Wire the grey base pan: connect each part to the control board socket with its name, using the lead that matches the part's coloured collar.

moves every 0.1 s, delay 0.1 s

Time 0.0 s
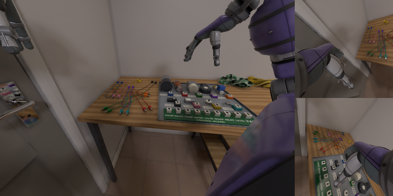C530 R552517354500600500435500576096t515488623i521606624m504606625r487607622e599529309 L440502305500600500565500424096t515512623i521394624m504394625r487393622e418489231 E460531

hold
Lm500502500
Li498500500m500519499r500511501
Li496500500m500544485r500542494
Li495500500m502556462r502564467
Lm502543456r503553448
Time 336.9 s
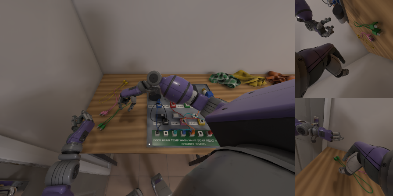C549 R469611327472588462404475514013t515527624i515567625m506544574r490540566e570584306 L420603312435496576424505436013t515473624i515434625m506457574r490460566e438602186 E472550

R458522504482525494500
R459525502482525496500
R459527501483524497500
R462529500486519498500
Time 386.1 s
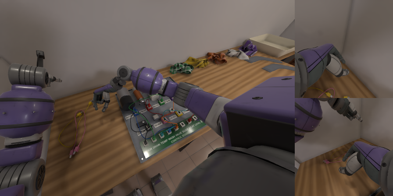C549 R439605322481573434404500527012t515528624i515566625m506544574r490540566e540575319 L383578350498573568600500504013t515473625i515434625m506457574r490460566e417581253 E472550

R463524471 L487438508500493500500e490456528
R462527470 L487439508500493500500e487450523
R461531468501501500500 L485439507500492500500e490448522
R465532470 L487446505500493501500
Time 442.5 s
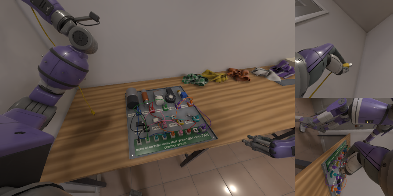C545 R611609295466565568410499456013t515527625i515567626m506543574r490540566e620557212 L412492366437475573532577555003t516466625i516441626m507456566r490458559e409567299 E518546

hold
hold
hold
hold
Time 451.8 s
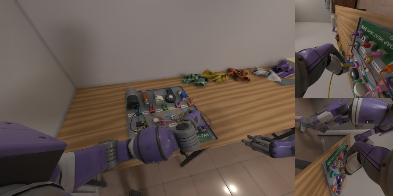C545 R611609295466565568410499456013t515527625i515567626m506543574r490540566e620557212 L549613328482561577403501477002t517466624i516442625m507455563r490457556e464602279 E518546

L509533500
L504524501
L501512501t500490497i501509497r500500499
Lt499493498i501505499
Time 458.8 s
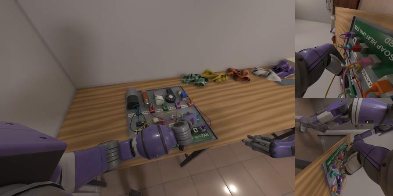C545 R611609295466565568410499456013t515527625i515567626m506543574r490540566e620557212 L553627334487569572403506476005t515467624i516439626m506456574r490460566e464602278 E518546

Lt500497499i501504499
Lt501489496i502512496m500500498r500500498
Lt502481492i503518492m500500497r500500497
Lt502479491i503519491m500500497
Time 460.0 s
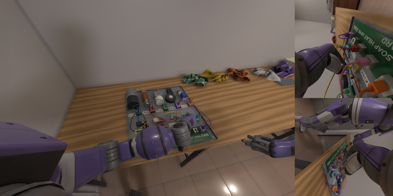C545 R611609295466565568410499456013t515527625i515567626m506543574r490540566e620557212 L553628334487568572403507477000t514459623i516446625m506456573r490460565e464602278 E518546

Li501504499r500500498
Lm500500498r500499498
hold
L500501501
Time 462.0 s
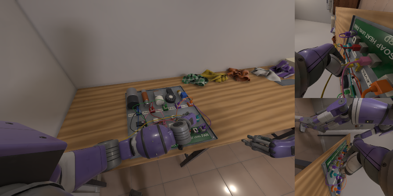C545 R611609295466565568410499456013t515527625i515567626m506543574r490540566e620557212 L553628335488568572403507477010t515471624i515436625m507457574r490460566e464602279 E518546

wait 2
Lt500496500i500504500
hold
Lt500496500i500504500
Lt500496500i500504500
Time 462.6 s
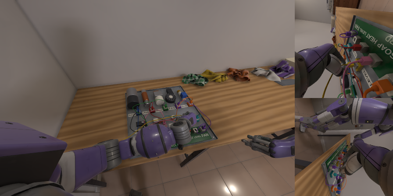C545 R611609295466565568410499456013t515527625i515567626m506543574r490540566e620557212 L553627335487568572403507477006t515468624i515438625m507457574r490460566e464602279 E518546

Lt500496500i500504500
Lt500496500i501504500
Lt500497499i500504499
Lt501489496i502511496m500500498r500499498
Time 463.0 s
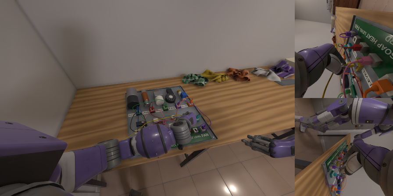C545 R611609295466565568410499456013t515527625i515567626m506543574r490540566e620557212 L553627335487568572403507477000t515464624i516443625m507457574r490460566e464602279 E518546

Lt502482493i503517493m500500497r500500497
Lt501490497i501509497m500500497
L500503499t501494498i501505498m500500497r500500497
L499506499t500506502i499494502m499500500r500500499
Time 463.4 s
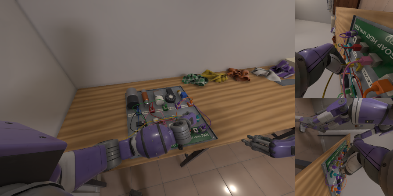C545 R611609295466565568410499456013t515527625i515567626m506543574r490540566e620557212 L553627335487568572403507477000t515458622i517449624m507456572r490460563e464602279 E518546

L498509499t500503501i499497501m500500503r500500503
L497511499t501498499i500503499m500500502r500500503
L496513499t502491497i501509496m500500498r500499499
L496515498t503487495i503515494r500500497
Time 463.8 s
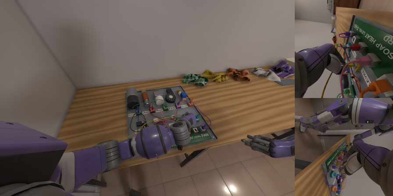C545 R611609295466565568410499456013t515527625i515567626m506543574r490540566e620557212 L553628335488568573403508477000t513460623i516446625m506457573r490460564e463602278 E518546

L496516498t503485494i503517492m500500497r500500497
Lt504484493i504519491m500500497r500500497
Li504522490m500500497
Lm500500497r500500497
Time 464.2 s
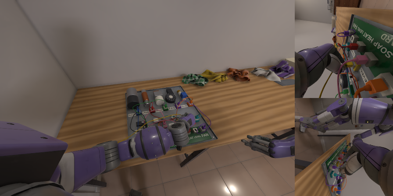C545 R611609295466565568410499456013t515527625i515567626m506543574r490540566e620557212 L553630335488567573403509477000t512456621i516446624m506456569r490459561e463603278 E518546

Lt506485494i504520491m500500497r500499497
Lm500500497
L498509497t505487495i503519492
L500502498t504494497i502512495m500500501r500501502
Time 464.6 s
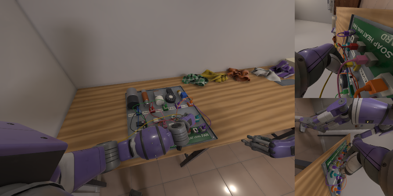C545 R611609295466565568410499456013t515527625i515567626m506543574r490540566e620557212 L553630335489567573403509477000t512455622i516446625m506456566r490458557e463603278 E518546

L502496498t504507501i500499499m500502504r500501505
L503496497t501516502i497490500m500500506r500501506
L502494497t502517503i498487501m500500505r500501506
L501493495t501514502i498488501m500500503r500500505
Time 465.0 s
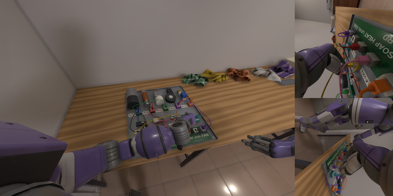C545 R611609295466565568410499456013t515527625i515567626m506543574r490540566e620557212 L553629335487568572403507476000t515462623i517444624m506457569r490460561e463602278 E518546

L501490494t500505501i499495501m500500502
L502482489m500500502
R500500500 L502473485i500501500m500500502
R498496500 L500464488t500499500m500500502
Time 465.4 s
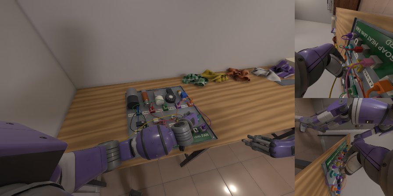C545 R611609295466565568410499456013t515527625i515567626m506543574r490540566e620557212 L554624332488568572403507477014t515474625i515432626m506457572r490460566e464602278 E518546

R495490500501500500500 L495456496
R490487500504497498500 L486450504500499500500
R485487500509494496500 L477450508500498500500
R479488501514491495500 L467452513500497500500e489489525
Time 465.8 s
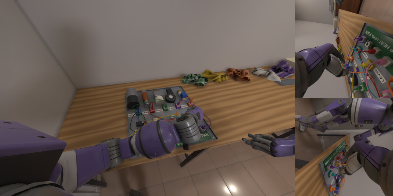C545 R609605295466563569411501455013t515527625i515567626m506543574r490540566e620555210 L551606330488568572403507477013t515473625i515433625m507457574r490460566e466601280 E518546

R475489501518489494500 L460459517499496501500e479482535
R471491501521487492500 L455466522499495501500e471480535
R470491501523487491500 L452471524500494501500e469483525
R469493501523486492500 L450477525500494500500
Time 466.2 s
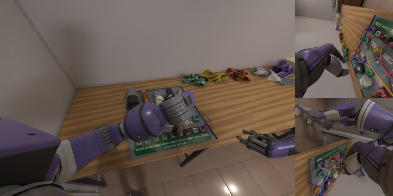C545 R599600296460549578419522445013t515527625i515567626m506543574r490540566e621550205 L536588336484568571404507472013t515473625i515433625m507457574r490460566e458594292 E518546

R469493502523485492500 L449479525500495500500
R469495502523485491500 L449483526500495500500
R468496503524485490500 L447486527500494501500
R468496503524485490500 L448490526500494501500
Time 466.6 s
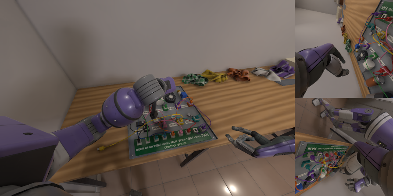C545 R585596297448528581436551442013t515527625i515567626m506543574r490540566e621548202 L514579347479568570407507465013t515473625i515433625m507457574r490460566e443590297 E518546

R468496503525484490500 L448491527500494500500
R469497503524484490500 L449492527500495500500
R469497503524484490500 L449494527500495500500
R470497504524485491500 L452496525500495500500
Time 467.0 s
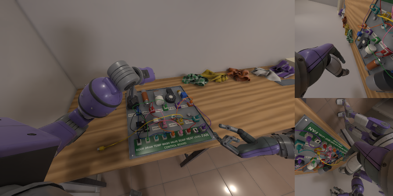C545 R571594298433509574458578453013t515527625i515567626m506543574r490540566e620551202 L492575358473568568410506458013t515473625i515433625m507457574r490460566e426585296 E518546

R471498504525484490500 L452497525500494500500
R473498504524484490500 L455498523500494500500
R475498504524484489500 L459499522500494500500
R479498504522486490500 L466500518501495500500
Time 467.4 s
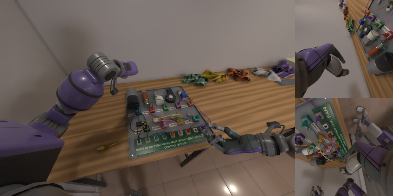C545 R559592299418496557479595476013t515527625i515567626m506543574r490540566e619558204 L472574368468569565413506451013t515473625i515433625m507457574r490460566e414579292 E518546

R486499503518488492500 L475501513501496500500
R491499502513491494500 L485501508500497500500
R496500501509494496500 L493500504500498501500
R499500501505496498500 L498500502
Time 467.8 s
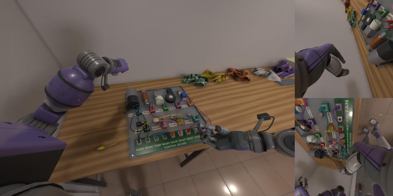C545 R552591299409494540493600501013t515527625i515567626m506543574r490540566e617564207 L461574374464569564416507446013t515473625i515433625m507457574r490460566e408577290 E518546

hold
R500500500
hold
hold
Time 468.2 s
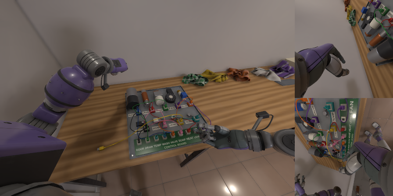C545 R551591299407494536495600505013t515527625i515567626m506543574r490540566e616565207 L460574374463568564417506445013t515473625i515433625m507457574r490460566e408577290 E518546

hold
hold
L500500499
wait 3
R500494510
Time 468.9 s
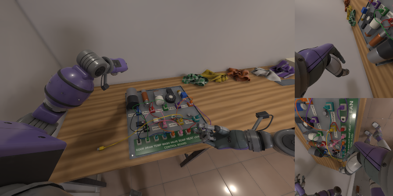C545 R551591299407494537495600505013t515527625i515567626m506543574r490540566e616565207 L460574374463568564417506445013t515473625i515433625m507457574r490460566e408577290 E518546

R498488521
R490486531
R482486535499502503500
R477491528496507511500
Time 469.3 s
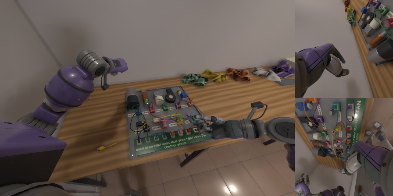C545 R549587309407493537494600505013t515527625i515567626m506543574r490540566e615569215 L460574374463568564417506445013t515473625i515433625m507457574r490460566e408577290 E518546

R477497517493513520500
R478502509490516526500
R479503506488516527500
R479503504487515527500
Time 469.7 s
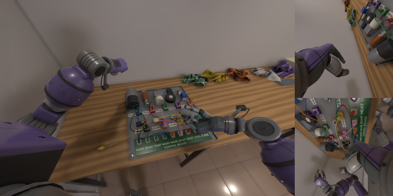C545 R540585317420473554466594497013t515527625i515567626m506543574r490540566e609578220 L460574374463568564417506445013t515473625i515433625m507457574r490460566e408577290 E518546

R479503504487514527500
R479503503486513526500
R479504502485513526500
R480503501485512526500
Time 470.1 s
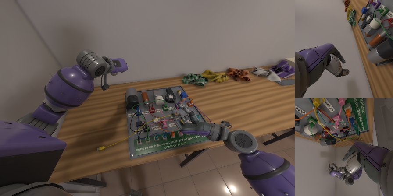C545 R532586319447460575432572491013t515527625i515567626m506543574r490540566e601587216 L460574374463568564417506445013t515473625i515433625m507457574r490460566e408577290 E518546

R480503501485511525500
R480503501484511525500
R481502501483510525500
R480502500483509525500
